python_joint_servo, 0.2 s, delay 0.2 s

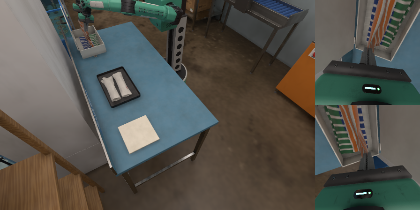R joints 106 42 -100 82 -92 76 -50, 751 -284 204, 36 0 -93, 93 0 36, 2. L joints 112 -2 -111 60 101 -71 -31, 749 -75 206, 36 0 -93, -93 0 -36, 2. Torso joints 536. Base. Camera 865 1416 967, -28 -53 -80, -88 48 -1
right.servo_j([1.851, 0.725, -1.742, 1.424, -1.612, 1.330, -0.865])
right.gripper.move(0.002)
left.servo_j([1.946, -0.026, -1.943, 1.042, 1.767, -1.246, -0.535])
left.gripper.move(0.002)
torso.move(0.536)
base.move(0.000, 0.000, 0.000)

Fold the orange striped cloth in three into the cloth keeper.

right.servo_j([1.812, 0.705, -1.782, 1.396, -1.690, 1.196, -0.844])
right.gripper.move(0.000)
left.servo_j([1.902, -0.048, -1.990, 1.009, 1.685, -1.147, -0.514])
left.gripper.move(0.006)
